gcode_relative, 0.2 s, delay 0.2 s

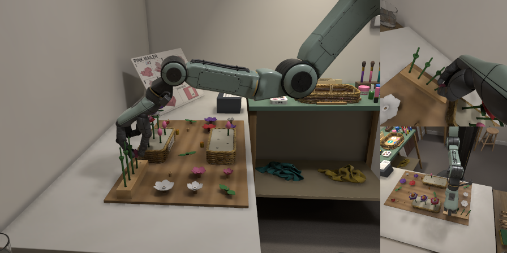R 553 541 870, 0 0 -100, 78 63 0, 7, tips 19 42 149, 31 67 150, 8 69 150, -14 50 74. Base. Camera -197 1060 1261, 67 -66 -34, -72 -70 -4

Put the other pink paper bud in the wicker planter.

G91 G1 X-2.0 Y-5.3 Z17.3 A0.0 B0.0 C0.0 S0.0
